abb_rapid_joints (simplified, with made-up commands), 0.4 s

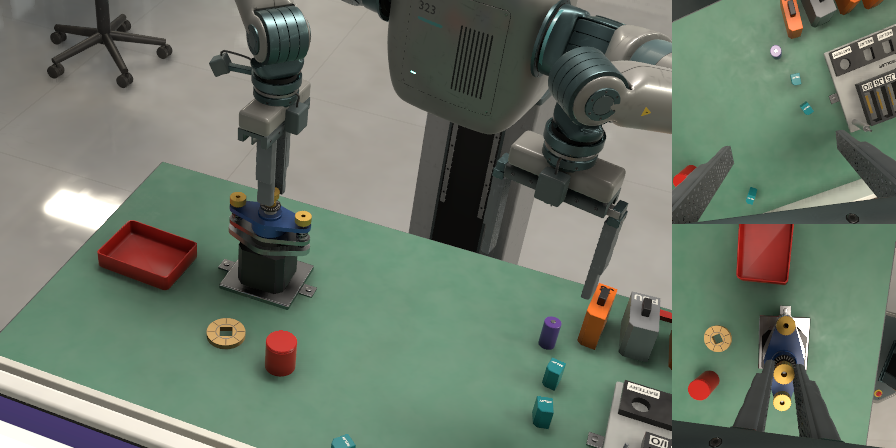R joints 132 13 -130 99 -49 62 143, 579 -51 178, 0 0 -100, -99 -13 0, 24. L joints 119 54 -98 96 108 -103 43, 582 372 265, 0 0 -100, 0 100 0, 128. Torso joints 614. Camera 1545 633 1051, -68 -40 -62, -56 83 8
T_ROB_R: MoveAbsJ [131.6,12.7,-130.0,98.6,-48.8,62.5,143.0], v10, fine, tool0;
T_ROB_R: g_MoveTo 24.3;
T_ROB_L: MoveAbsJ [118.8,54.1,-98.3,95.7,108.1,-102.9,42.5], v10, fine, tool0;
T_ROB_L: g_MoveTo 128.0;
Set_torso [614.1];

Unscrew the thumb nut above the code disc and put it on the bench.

T_ROB_R: MoveAbsJ [124.5,17.3,-118.8,98.5,-58.6,71.0,89.6], v150, fine, tool0;
T_ROB_R: g_MoveTo 0.2;
